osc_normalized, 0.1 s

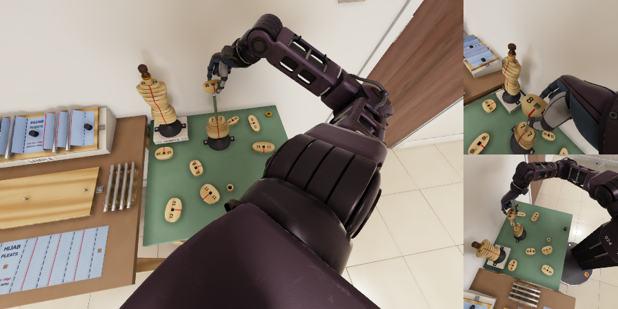R 427 -360 301, 13 40 -91, 95 -32 -1, 25, tips 13 13 104, 13 64 105, 5 37 53, -8 36 47, -19 35 42. Base. Head -49 61. Camera 93 -53 680, 32 -37 -87, -76 -65 0

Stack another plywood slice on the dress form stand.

[-0.001, 0.002, -0.014, -0.001, -0.001, -0.012, 0.76, 0.000, 0.000, 0.000, 0.000, 0.000, 0.000, 0.000, 0.000, 0.000, 0.000, 0.000, 0.000, 0.000, 0.000, 0.000, 0.000, 0.000, 0.000, 0.000, 0.000]
